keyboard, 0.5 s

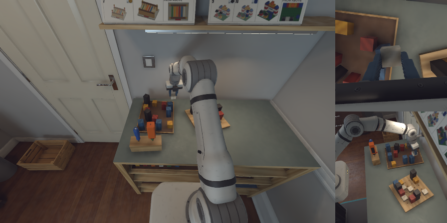R 41 592 745, -3 98 17, 99 0 16, 36. Base. Camera 755, 0 72 69, 100 0 0

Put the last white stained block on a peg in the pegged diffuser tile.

> d97 r29 s63 q6 x8
